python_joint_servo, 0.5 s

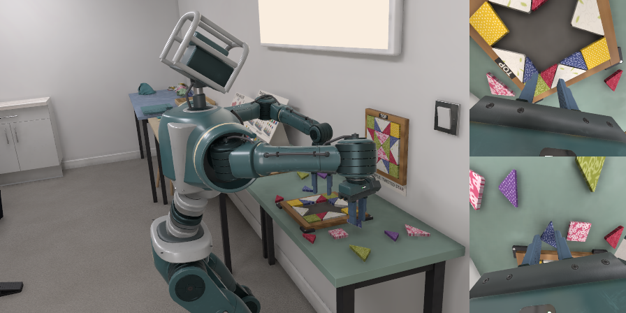R joints 97 44 -109 107 -89 75 -44, 439 -187 42, 0 0 -100, -96 -28 0, 28. L joints 92 21 -101 97 91 -80 -59, 438 37 51, 0 0 -100, -71 70 0, 39. Torso joints 378. Base. Camera -208 -1240 628, 25 92 -29, 96 -28 -8
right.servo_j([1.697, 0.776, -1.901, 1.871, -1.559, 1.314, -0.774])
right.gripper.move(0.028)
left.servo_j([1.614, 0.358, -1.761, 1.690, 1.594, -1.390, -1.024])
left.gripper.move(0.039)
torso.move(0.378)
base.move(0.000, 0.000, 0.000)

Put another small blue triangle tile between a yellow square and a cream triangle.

right.servo_j([1.713, 0.579, -1.842, 1.823, -1.502, 1.356, -0.962])
right.gripper.move(0.019)
left.servo_j([1.657, 0.639, -1.781, 1.841, 1.593, -1.396, -0.582])
